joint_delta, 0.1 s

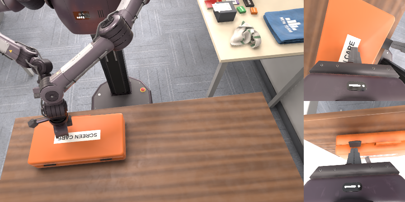R joints 56 83 -109 136 14 -52 -99, 409 -249 95, 71 1 -70, -1 100 0, 0. L joints 92 -18 -118 50 -53 21 -88, 531 -187 105, 6 -25 -97, -97 -25 1, 0. Torso joints 763. Base. Camera 906 173 939, -50 4 -86, 12 99 -2

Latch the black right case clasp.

R493492495486517507491505 L493498496496505496499500 B500500500
